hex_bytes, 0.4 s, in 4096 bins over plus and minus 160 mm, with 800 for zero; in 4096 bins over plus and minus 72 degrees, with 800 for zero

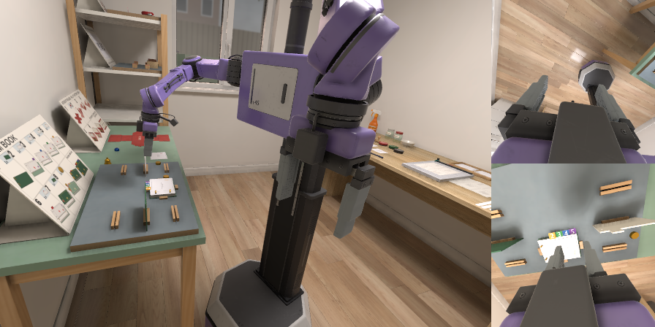R -349 368 928, -11 99 -4, -35 0 94, 40. L 114 182 306, 0 100 0, -62 0 78, 94. Base. Camera 1294, 4 38 92, 99 -10 0

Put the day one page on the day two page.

7A7AC88747F8A5080393C800800800800800800000800800800
